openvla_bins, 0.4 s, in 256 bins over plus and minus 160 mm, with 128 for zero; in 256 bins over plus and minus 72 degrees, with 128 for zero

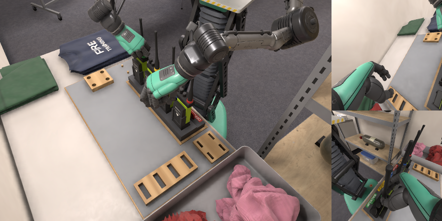R -91 -242 897, 19 18 96, 76 60 -26, 15, tips 15 31 125, 24 60 126, 6 61 125, -10 40 66, -21 39 59. L -13 -25 622, -1 61 80, 99 -8 7, 30, tips 15 -24 124, 24 -69 126, 7 -69 125, -10 -40 66, -22 -39 59. Base. Camera 786, 0 -62 -79

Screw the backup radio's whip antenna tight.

129 128 127 128 100 93 0 129 136 126 128 125 127 128 125 127 128 128 127 128 128 128 128 128 128 128 128 128 78 128 128 128 128 128 128 128 128 128 128 128 128 128 128 128 128 128 128
